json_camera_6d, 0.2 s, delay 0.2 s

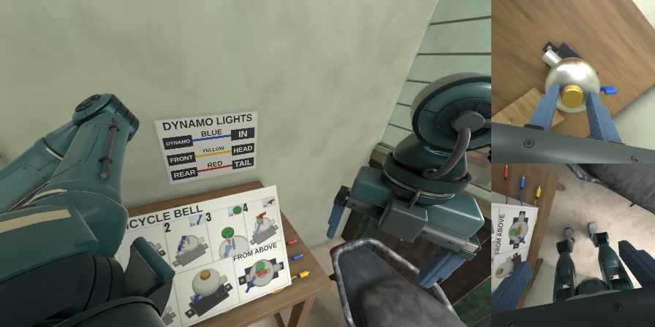R 194 131 273, 0 86 51, 79 31 -53, 110. L -487 293 396, 0 86 51, -66 38 -65, 36. Base. Camera 589, 0 -86 -51
{"right": {"position": [0.194, 0.131, 0.273], "rotation": [0.615, -0.403, 0.677, 0.788, 0.315, -0.529], "gripper": 0.110}, "left": {"position": [-0.487, 0.293, 0.396], "rotation": [0.754, 0.332, -0.567, -0.657, 0.383, -0.649], "gripper": 0.036}, "base": [0.000, 0.000, 0.000]}

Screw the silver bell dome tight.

{"right": {"position": [0.194, 0.131, 0.273], "rotation": [0.615, -0.403, 0.678, 0.788, 0.315, -0.529], "gripper": 0.110}, "left": {"position": [-0.487, 0.292, 0.398], "rotation": [0.995, -0.049, 0.084, 0.097, 0.502, -0.859], "gripper": 0.036}, "base": [0.000, 0.000, 0.000]}
